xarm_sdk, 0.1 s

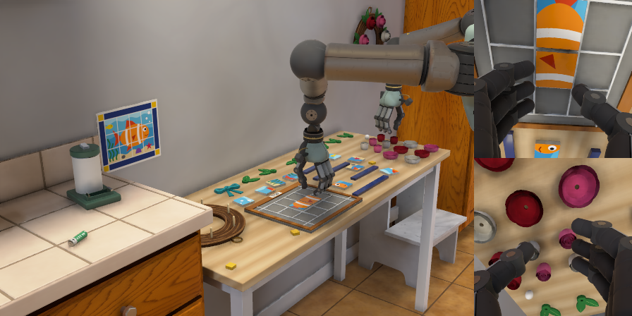R 655 -361 825, 1 1 -100, 15 99 1, 39, tips 0 -29 145, 23 27 146, 0 27 146, -23 27 146. L 533 223 779, 1 -1 -100, 99 14 1, 39, tips 0 29 145, 23 -27 146, 0 -27 146, -23 -27 146. Base. Camera -526 1436 1410, 72 -62 -32, -66 -75 -3
right.set_servo_cartesian([654.5, -360.8, 825.1, 179.5, 0.7, 171.3])
right.set_gripper_position(260)
right.move_thumb(0.0, -29.0, 144.8)
right.move_index(23.0, 27.3, 146.5)
right.move_middle(0.0, 27.3, 146.5)
right.move_ring(-23.0, 27.3, 146.5)
left.set_servo_cartesian([532.8, 223.3, 779.4, 179.6, 0.7, 98.1])
left.set_gripper_position(260)
left.move_thumb(0.0, 29.3, 144.8)
left.move_index(23.0, -27.3, 146.2)
left.move_middle(0.0, -27.0, 146.4)
left.move_ring(-23.0, -27.0, 146.4)
base.move(0.0, 0.0, 0.0)

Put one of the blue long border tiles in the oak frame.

right.set_servo_cartesian([654.4, -360.9, 825.2, 179.5, 0.7, 171.3])
right.set_gripper_position(261)
right.move_thumb(0.0, -29.5, 145.4)
right.move_index(23.0, 27.9, 146.3)
right.move_middle(0.0, 27.9, 146.3)
right.move_ring(-23.0, 27.9, 146.3)
left.set_servo_cartesian([520.7, 190.8, 804.7, 179.7, 0.6, 97.6])
left.set_gripper_position(268)
left.move_thumb(0.0, 29.6, 144.7)
left.move_index(23.0, -27.0, 146.6)
left.move_middle(0.0, -27.3, 146.4)
left.move_ring(-23.0, -27.3, 146.4)
